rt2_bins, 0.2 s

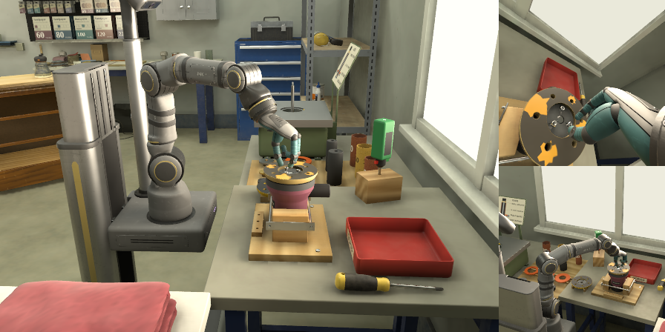R 410 -273 186, 3 -2 -100, 80 -59 3, 8, tips 13 22 104, 14 49 105, 5 37 62. Base. Camera 397 -1211 521, -7 94 -34, 100 7 -2

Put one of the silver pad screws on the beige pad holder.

0 128 128 125 128 128 128 233 127 125 129 126 137 130 128 128 130 128 128 128
